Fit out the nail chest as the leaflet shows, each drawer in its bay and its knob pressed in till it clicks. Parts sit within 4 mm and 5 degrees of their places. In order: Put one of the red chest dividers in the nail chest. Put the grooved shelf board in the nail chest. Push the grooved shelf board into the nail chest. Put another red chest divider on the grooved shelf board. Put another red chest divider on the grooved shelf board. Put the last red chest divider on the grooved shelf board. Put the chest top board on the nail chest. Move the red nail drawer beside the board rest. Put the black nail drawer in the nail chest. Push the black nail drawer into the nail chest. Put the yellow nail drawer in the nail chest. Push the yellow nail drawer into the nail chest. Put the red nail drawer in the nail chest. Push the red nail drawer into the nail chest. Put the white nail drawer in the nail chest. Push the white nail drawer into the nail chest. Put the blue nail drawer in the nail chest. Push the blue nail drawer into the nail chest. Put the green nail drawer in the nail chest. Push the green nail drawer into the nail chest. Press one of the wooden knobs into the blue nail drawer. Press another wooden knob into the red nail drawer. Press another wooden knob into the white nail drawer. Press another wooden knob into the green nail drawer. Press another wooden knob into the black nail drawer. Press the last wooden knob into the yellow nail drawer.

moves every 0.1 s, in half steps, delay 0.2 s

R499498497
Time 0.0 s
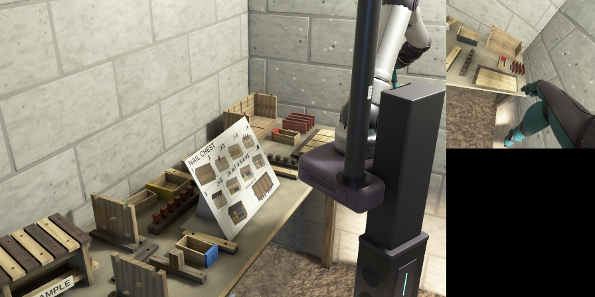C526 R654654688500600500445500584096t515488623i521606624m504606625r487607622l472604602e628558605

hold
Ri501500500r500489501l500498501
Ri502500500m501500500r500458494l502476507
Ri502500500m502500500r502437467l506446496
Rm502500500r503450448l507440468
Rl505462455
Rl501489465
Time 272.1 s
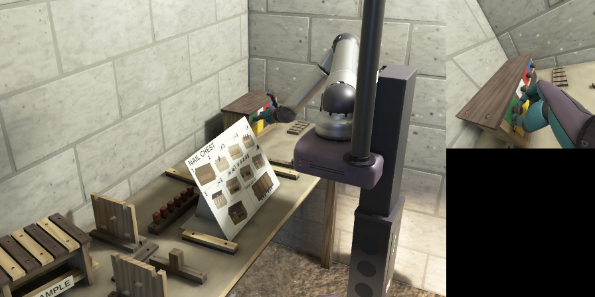C526 R534700742426551544551500586009t515529624i515562626m507545563r490543556l478542551e611607679

Rt500496500i500507500m500499504l500499503
Rm499499508r500498507l500499504
R506498494m499500506r500500504l500499502
R523498483499500499500m500500506r500500502l500500502
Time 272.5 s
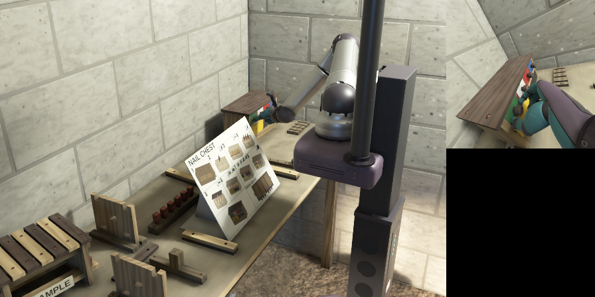C526 R534700742426551544551500586020t515522624i515571625m507544567r490541559l478541554e611608679

R544500468496500496500m500500502r500500502l501498503
R555504448486504480500m500500502r500499503e509450480
R554510432476510465500r500500502l501499503
R549516421466514449500r500500502
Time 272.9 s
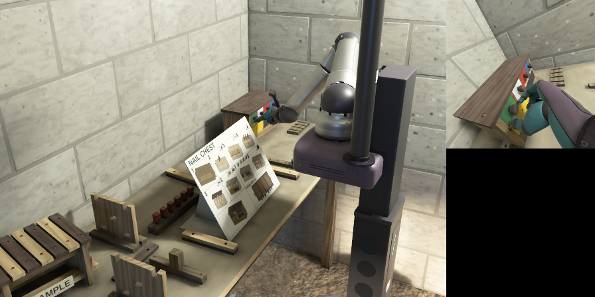C526 R538700740426552543551500586020t515522624i515572625m506543573r490541564l478539557e613606678

R544520417458516440500
R543522415457516436500
R541522414455518435500e370412463
R540522415452518435500e379436465
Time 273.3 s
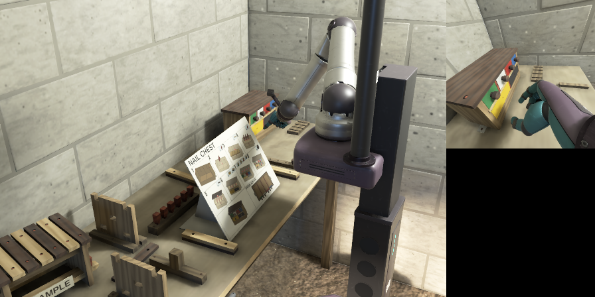C526 R547704728447577536557501582020t515522624i515572625m506543574r490540566l479539559e605592674

R540524415451518436500e394460473
R539526417448516439500e415482483
R539528417445516442500e436506498
R540530418442516442500
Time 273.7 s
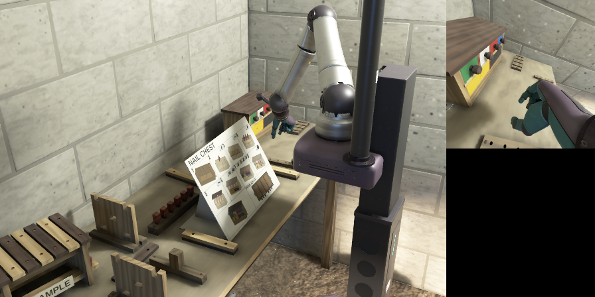C526 R554709714480596517565500576020t515522624i515572625m506543574r490540566l479539559e586581669

R540532415441518443500
R539532420444516446500
R533530425449514452500
R527524439458512460500
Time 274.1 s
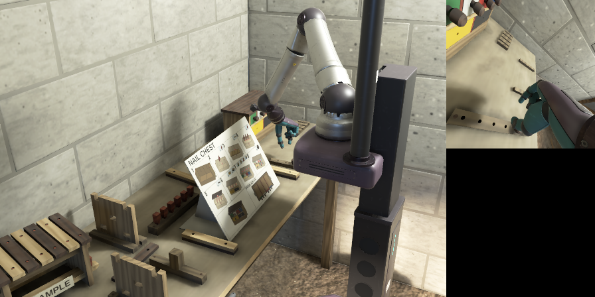C526 R562714700511599487572501569020t515522624i515572625m506543574r490540566l479539559e577583670

R521518453468510470500
R516512470479506481500
hold
hold
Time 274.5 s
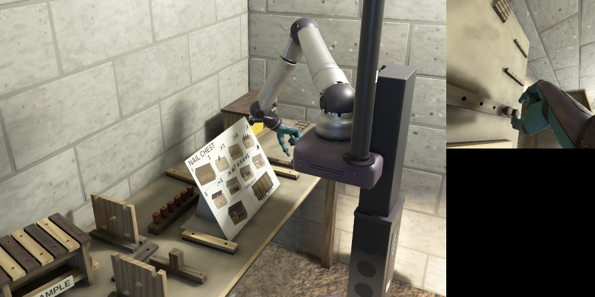C526 R567717690530588464577500564020t515522624i515572625m506543574r490540566l479539559e572592674

hold
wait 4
R501500501
hold
hold
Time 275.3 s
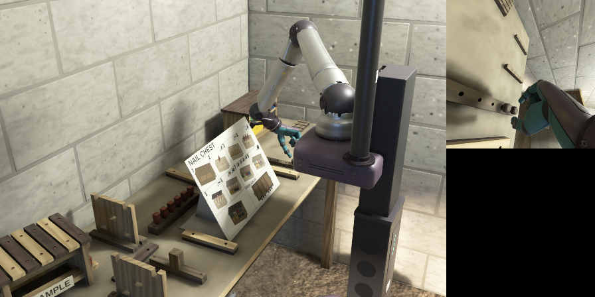C526 R568718689532587461577500564020t515522624i515572625m506543574r490540566l479539559e571594675

hold
hold
R500516497
R500534497501502499500
R500546497
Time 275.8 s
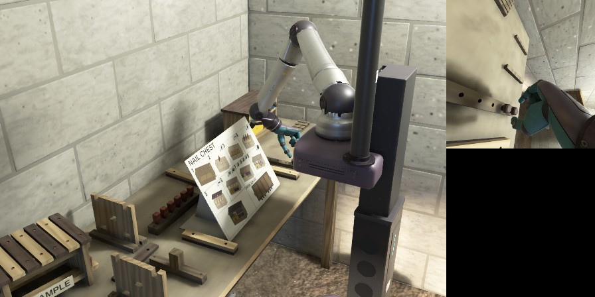C526 R568718689532587461577500564020t515522624i515572625m506543574r490540566l479539559e571594675

R501546499
R501532499
R501518499
hold
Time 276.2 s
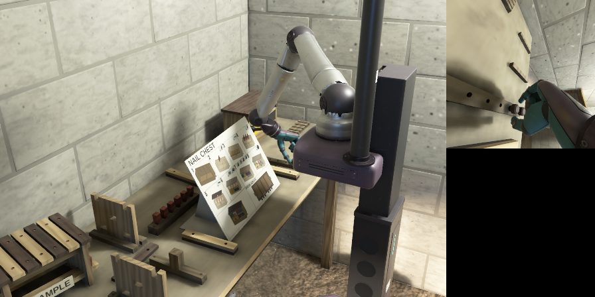C526 R568724689532586461578500563020t515522624i515572625m506543574r490540566l479539559e569599677

Rt500504500i500495500
hold
Rt500504500i500495500
R501498499t500503500i500495500
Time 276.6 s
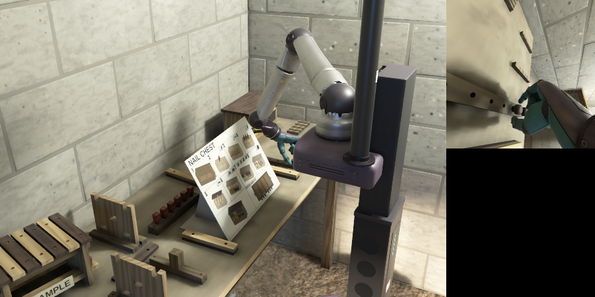C526 R568726689532586461578499563017t515524624i515569626m506543574r490540566l479539559e569601678

Rt500503500i500495500
Rt500503500i500494500
Rt499503500i500494500
Rt500502500i501496499
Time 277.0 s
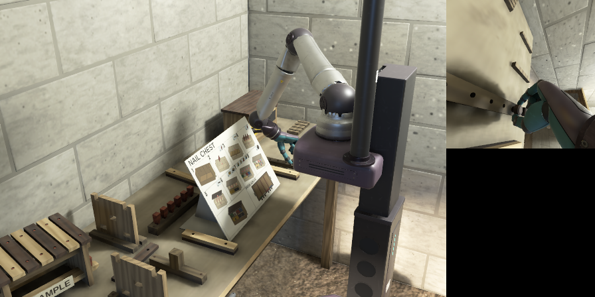C526 R568726689532587461578499563010t515528624i515563626m506543574r490540566l479539559e569601678

Rt501508498i502490497m500500498r500500498l500501499
Rt501515495i502485494m500500497r500500497l501500497
Rt501517495i502484494m500500497r500500497l501500497
Rt501518495i503483494m500500497r500500497l501500497
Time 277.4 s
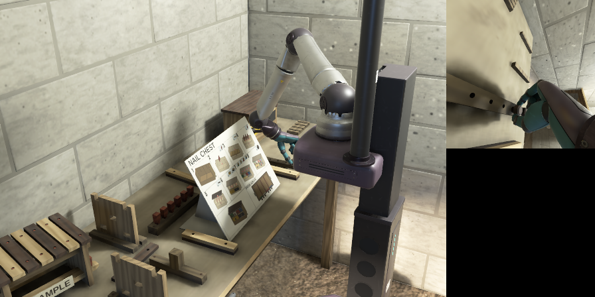C526 R568726689532587461578499563008t515529624i516561626m506543573r490540565l479539559e569601678

Rm500500497r500500497
Rt501512497i502488496m500500497r500500497l500500498
Rt501507498i501492497m500500497r500500497l500500498
Rm500500497l500500498
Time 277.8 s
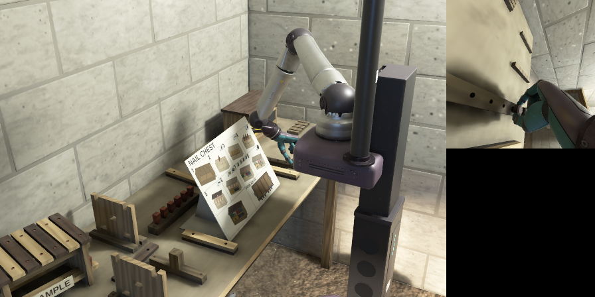C526 R568726689532586461578499563007t515530624i516561626m506544569r490540561l479539555e569601678

Rm500500497r500501498l500501498
R500484500501498501500i501491498m500500497
R500456503503498503500
R498440524511496514500m500501498r499501499l500501499
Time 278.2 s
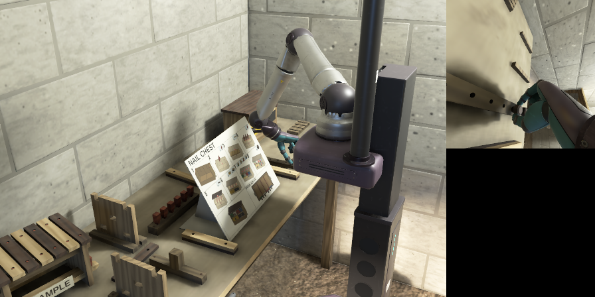C526 R568726689532586461578499563008t515529624i516561625m507544566r490541558l479540553e569601678

R497444559524492530500
R495460592538488544500
R492472615546486555500
R491478624552484561500t501509498r500501499e567454482
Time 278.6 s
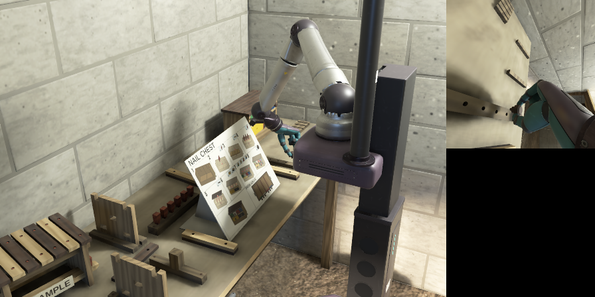C526 R567719693527590467576501565009t515529624i516561626m507545563r490542557l478541552e572593675

R491480630555482564500t501511498i501489497e569470488
R491482627555482564500t501513497i501487496r500501499l500501499e574490498
R491486624552482564500t502514496i502486495e588514509
R489488623551482563500t502517495i503483494e619546520
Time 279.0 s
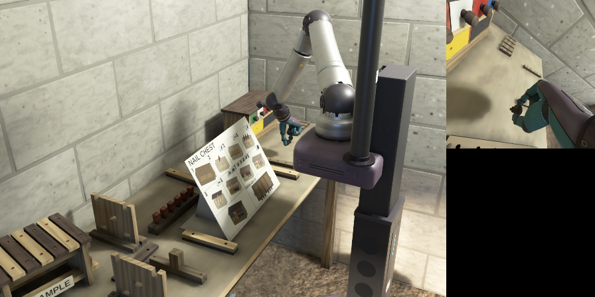C526 R565716716495600498568505573008t515529624i516561626m507545563r490542557l478541552e583585672

R489492623552482564500i503482494e653584526
R489492629553482565500i503483494e682624522
R489494637555484567500e689666512
R496498644552488564500e677696497
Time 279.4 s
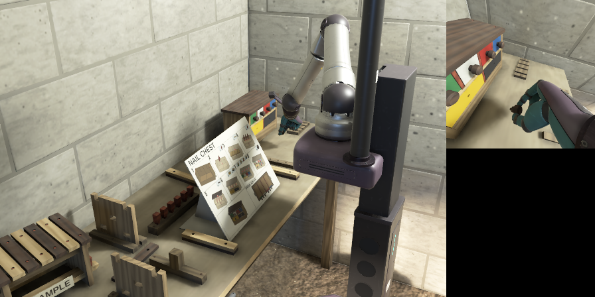C526 R561714738461589523559505581008t516529624i515561626m507545563r490543556l478542551e599590674

R505506647544492555500e633706489
R513514636534498545500
R516518613524500535500
R517518579517502526500
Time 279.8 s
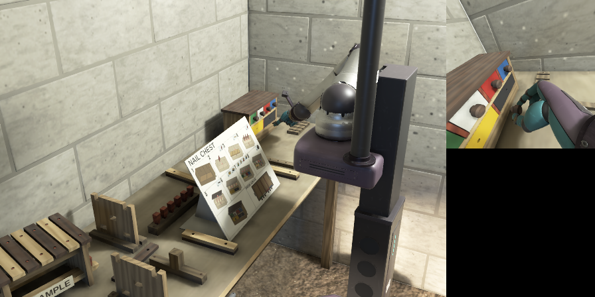C526 R559713761433563539551501586008t516529624i516561626m507545563r490543556l478542551e625616676

R512514544
hold
R503502506t502515496i502485495r500501499
Rt501509498i501490497m500500499
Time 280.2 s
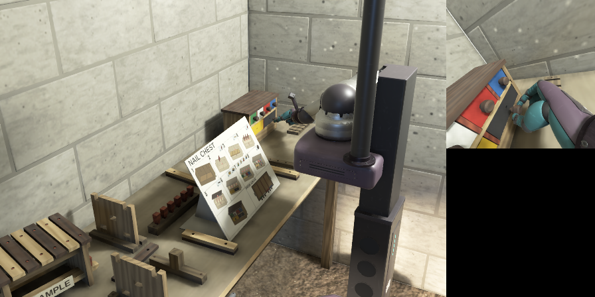C526 R561715774426550544551501586008t516529624i516561626m507545563r490543556l478542551e632639673

Rt501508498i501492497
Rm500501500
R492496500499502499500m500500501r500500501
R483492506i501492498l500500501
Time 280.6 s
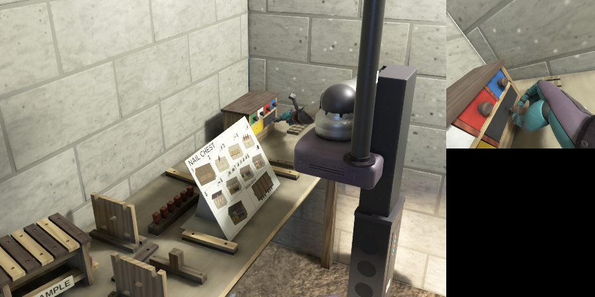C526 R561715775426550545552500586009t516529624i516561626m507545562r490543556l478542551e632640673

R479494510499502496500
R483500511
R487504510
R490504507
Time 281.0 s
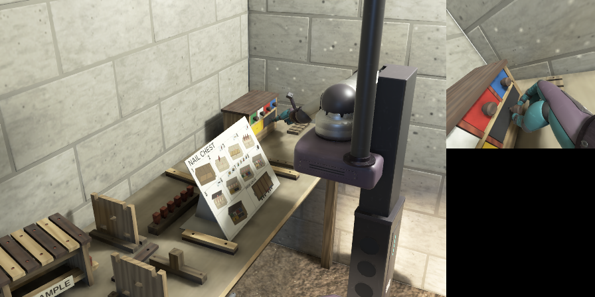C526 R559715776427551545552500585009t516529624i516562626m507545563r490543557l478542551e629639674

hold
hold
hold
hold
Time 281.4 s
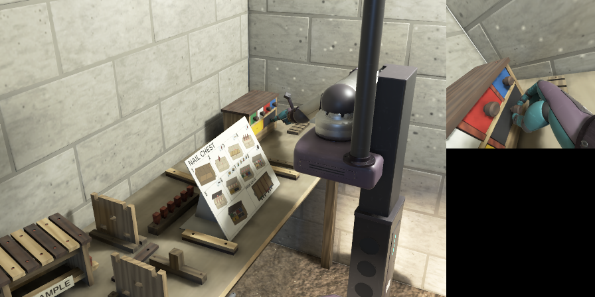C526 R557716778427551545553500585009t516529624i516562626m507545563r490543557l478542552e626639676

hold
hold
R500496497
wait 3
R496496499
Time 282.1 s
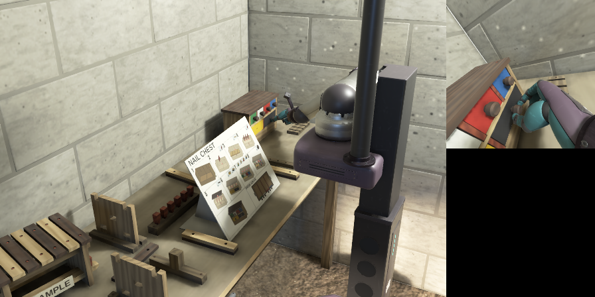C526 R557716778427551545553500585009t516529624i516562626m507545563r490543557l478542552e626639676

R493496501
R491498503
R493498501
hold
Ri501490497
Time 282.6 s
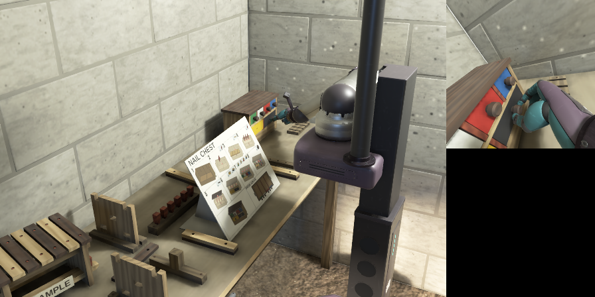C526 R556716778427551545553500585009t516529624i516562626m507545563r490543557l478542552e626638676

Rt501510497i502488496
Rt501512497i502486496r500500499
Rl501500499
Rt502514496i503484495m500500499
Rt501507498i501492497
R499498499t501500500i500500499m500500501r500500501l499500501
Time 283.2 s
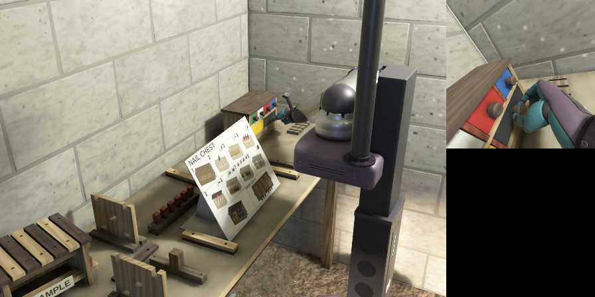C526 R556716778427551545553500585008t515530624i515561626m507545563r490543556l478542551e625638677

Rt500498500i499502500m500500501
Rt500496500i500504500l500500501
Rt500492500i500509500m500500502r500499502l501500501
Rm500498504r500498504l501498504
Rt500497500i500505500m500498507r500500504
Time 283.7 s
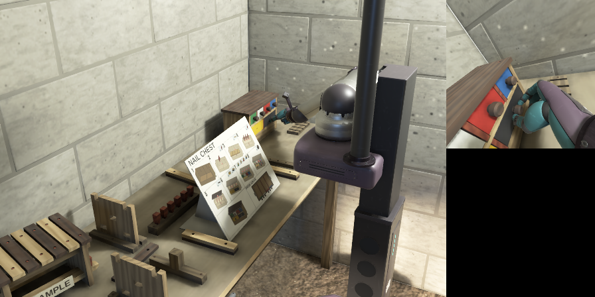C526 R556716778427551545553500585012t515527624i515564626m507545563r490543557l477542552e625638677

Rm500499507r500499505l501497504
R513498490m500501506r500499504l501499503
R533498476499500499500r500498503l501499503
R544496448493498490500r500500502
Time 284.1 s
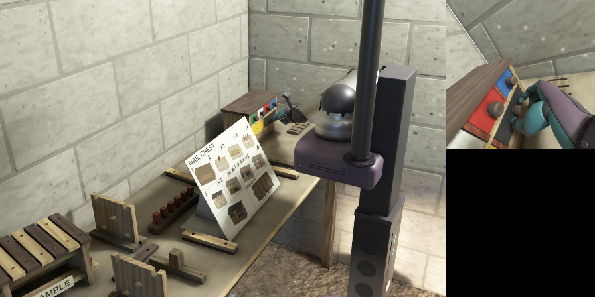C526 R556716778427551545553500585020t515522624i515572626m507543570r490542562l478540556e625639677

R543494413485496473500r500500502
R533494380476494456500r500500501l500500501
R526496359469492440500
R523496347464492432500
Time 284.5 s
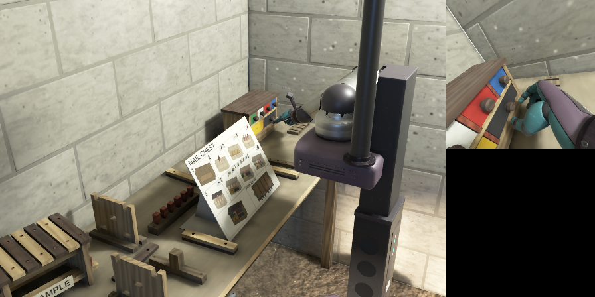C526 R561716772429556543552500585021t515522624i515572626m507544574r490541565l479539559e629632675

R523496345461492429500e342314493
R524494345462492428500e319340479
R523494345462492428500
R521496345465490428500
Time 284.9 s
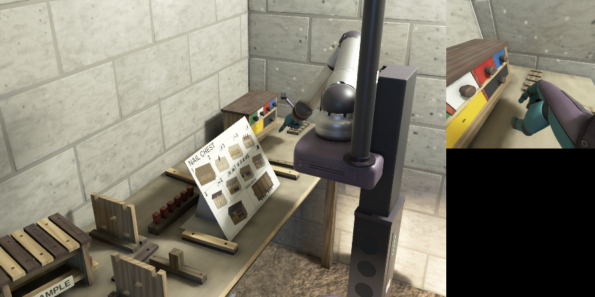C526 R565717748451583527548500588021t515522624i515572626m507544574r490541566l479539559e613601676

R518494345466490426500e294424445
R516496343468490425500e307450441
R515498342468492425500e328474443
R514502346468492428500e357494450
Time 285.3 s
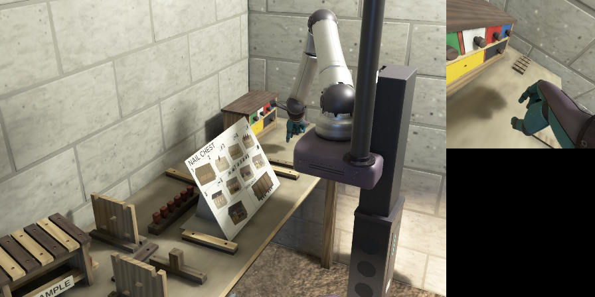C526 R569717723486599507543500590021t515522624i515572626m507544574r490541566l479539559e583583671

R514504354469492432500
R513504374473492442500
R510504397478494452500
R507504428486496466500
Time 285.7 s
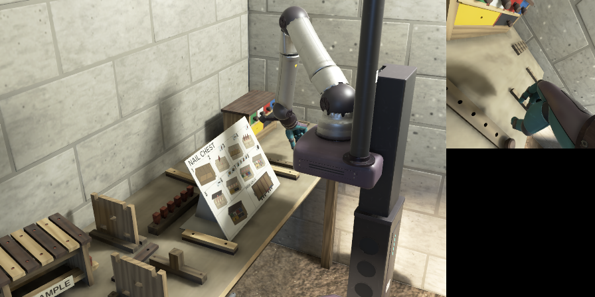C526 R573717698525596491539499592021t515522624i515572626m507544574r490541566l479539559e559580663

R504502459492498480500
hold
hold
hold
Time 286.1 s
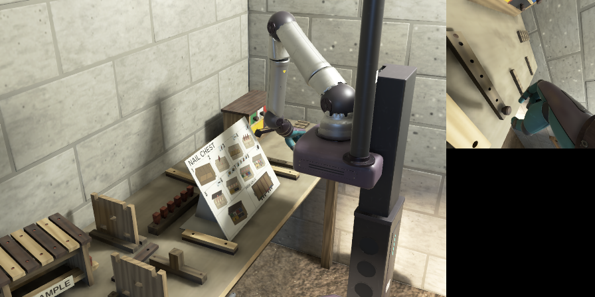C526 R575718684545587483536500593021t515522624i515572626m507544574r490541566l479539559e550583660

hold
hold
R501500499
R501502499
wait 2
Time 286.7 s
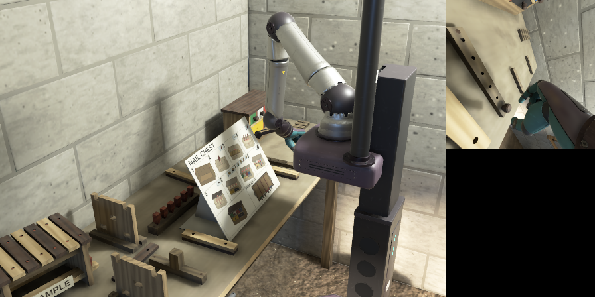C526 R575718684547587482536500593021t515522624i515572626m507544574r490541566l479539559e549584660

hold
R503518500500498500500
R504534501
R504546501
R504546501
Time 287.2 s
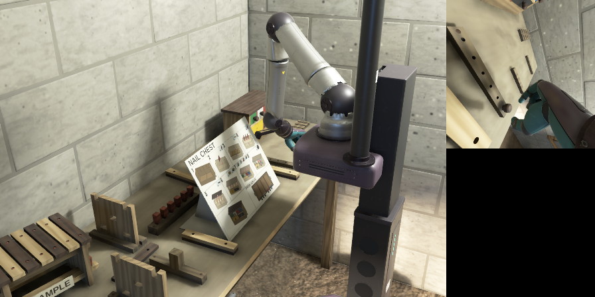C526 R575718684547587482536500593021t515522624i515572626m507544574r490541566l479539559e549584661

R503534500
hold
hold
Rt500504500i500494500
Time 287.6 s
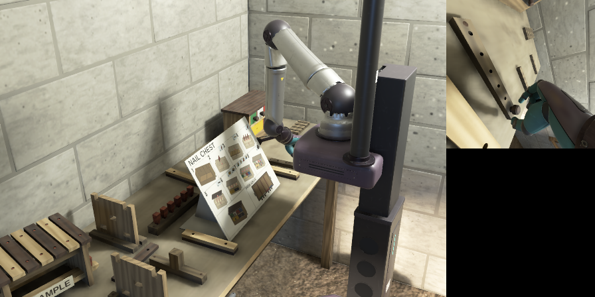C526 R575725684547587482535500594021t515522624i515572626m507544574r490541566l479539559e547591664

hold
Rt500504500i500494500
Rt500504500i500494500
Ri500494500
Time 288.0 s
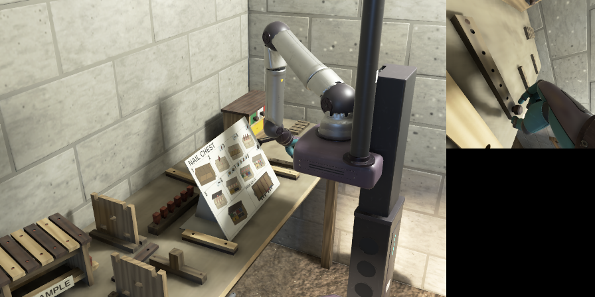C526 R575726684547587482535500594016t515525624i515568626m507544574r490541566l479539559e546592664

Rt500504500i500494500
Rt500499500i500497499
Rt500506499i501492498l500501499
Rt501513496i502487495m500500497r500500497l501501498
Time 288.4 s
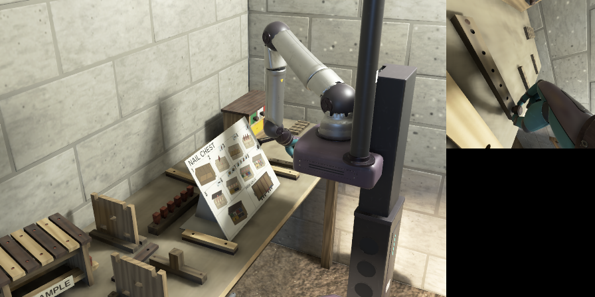C526 R575726684547587482535500594010t515528624i515562626m507544574r490541566l479539559e546592664

Rt502518495i503483494l501500497
Rm500500497r500500497l501500497
Rt501517495i503483494m500500497r500500497
Rm500500497r500500497l500500498
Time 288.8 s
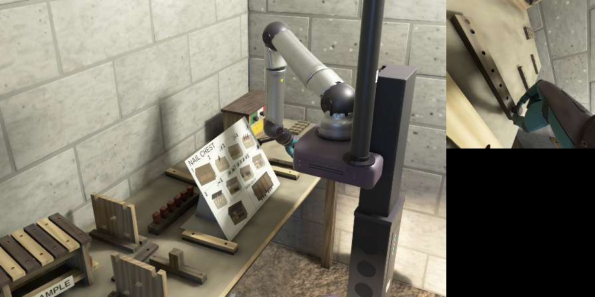C526 R575726684547587482535500594008t515529624i516560625m507544571r490541564l479539557e546592664

Rm500500497r500500497l500500498
hold
Rm500500497r500501497l500501498
hold
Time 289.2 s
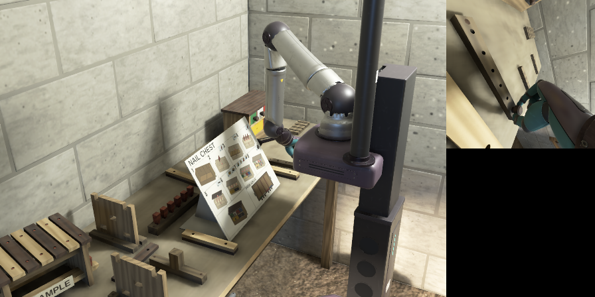C526 R575726684547587482535500594008t515529624i516560625m507544568r490540560l479539554e546592664

R500484500t502517495m500500497l500501498
R499460501501500501500m500500497r499501498
R491444514507502513500
R480444539514504531500
R469456565522506548500m499501500r500501499l500501499
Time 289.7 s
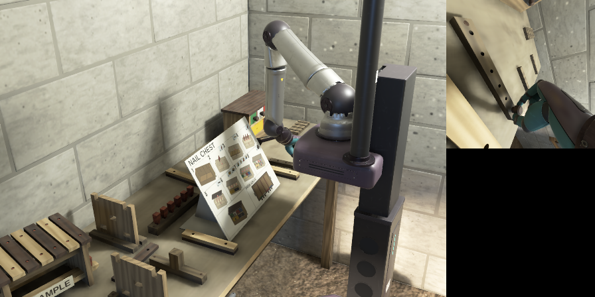C526 R575725685547587483535500594008t515529624i516560625m507544564r490541557l479541552e547590663

R460470582529508561500
R456478589532508567500e578472516
R454482590534508571500e599486532
R453484592534508574500e617502544
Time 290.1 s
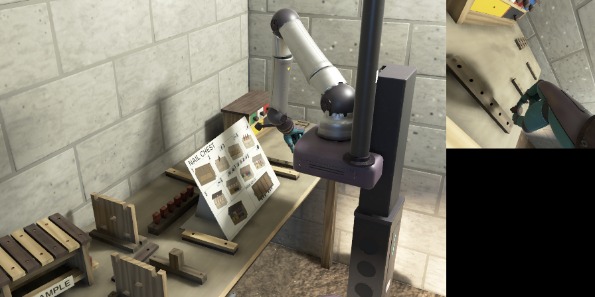C526 R570717693527596491538498593008t515529624i516560625m506545563r490542556l478541551e554580661

R451486593534508574500e630520552
R450488592535508575500
R449488593535510575500
R449488593536510574500
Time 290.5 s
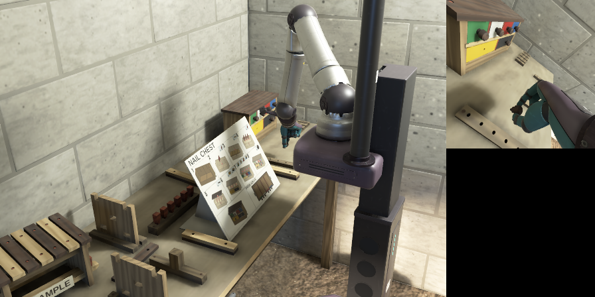C526 R561715709489599509543497590008t515529624i516560625m506545563r490543556l478542551e571579666

R450490594536510574500
R453498597535508572500
R460508602534506568500
R468518596531504557500
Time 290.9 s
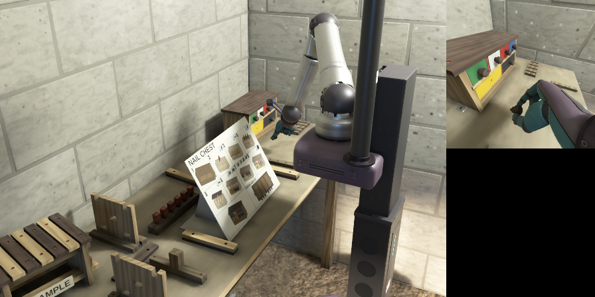C526 R551713725453584529549498587008t515529624i516560625m506545563r490543556l478542551e591590675

R478522583525502545500
R486518559520500531500
R494512534
R497504514506500509500
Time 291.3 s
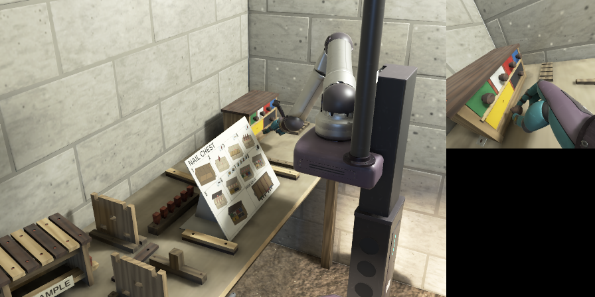C526 R545714741430558542551500586008t515529624i516560625m506545563r490543556l478542551e605609681

hold
hold
hold
hold
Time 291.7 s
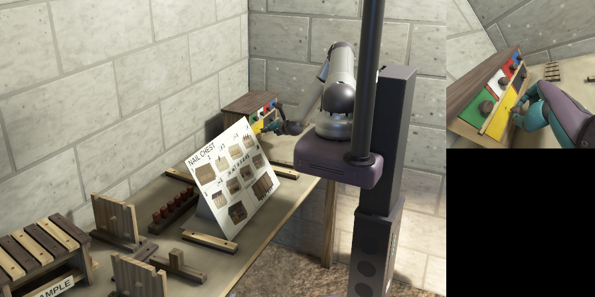C526 R544716746426550544551500586008t515529624i516560625m506545563r490543556l478542551e608616682

hold
R501498496
R500498494
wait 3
R490492504501498501500
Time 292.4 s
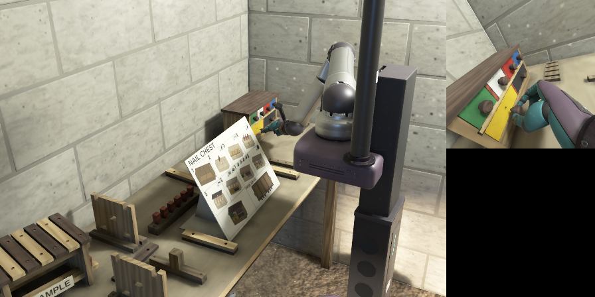C526 R543716746426550545551500586008t515529624i516560625m506545563r490543556l478542551e608616682

R483488511
R480492514503496500500
R484500513
R489504508
